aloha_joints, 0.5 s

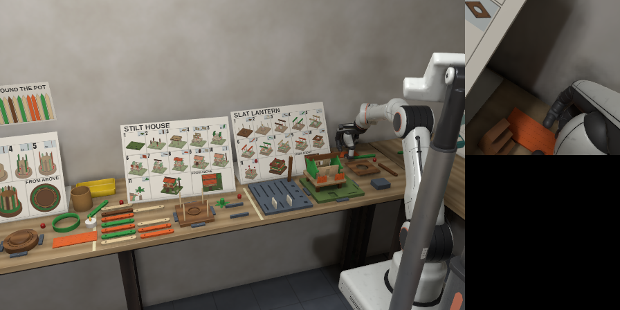R joints 17 35 79 4 35 -29, 793 -177 -1, 0 0 -100, 99 -10 0, 25, tips 23 33 155, 24 97 157, 9 62 97, -14 58 86, -30 57 78. Torso joints 312. Base. Camera -647 787 871, 85 -25 -46, -28 -96 -1
[0.299, 0.604, 1.383, 0.072, 0.614, -0.515, 0.18, 0.023, 0.033, 0.155, 0.024, 0.097, 0.157, 0.009, 0.062, 0.097, -0.014, 0.058, 0.086, -0.030, 0.057, 0.078, 0.312, 0.000, 0.000, 0.000]

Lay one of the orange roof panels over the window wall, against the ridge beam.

[0.367, 0.568, 1.314, 0.052, 0.772, -0.614, 0.07, 0.025, 0.044, 0.151, 0.026, 0.087, 0.153, 0.009, 0.063, 0.090, -0.014, 0.059, 0.080, -0.030, 0.058, 0.073, 0.312, 0.000, 0.000, 0.000]
